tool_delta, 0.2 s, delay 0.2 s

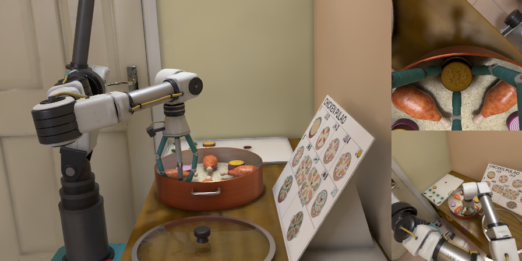R -77 492 1293, 0 100 0, -10 0 99, 49, tips 0 -34 199, 28 17 200, -22 13 200. Base. Camera 549, -2 25 97, 100 7 0

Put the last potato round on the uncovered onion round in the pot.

R480507475500500500509t500498500i502501500m491506500 B500500500
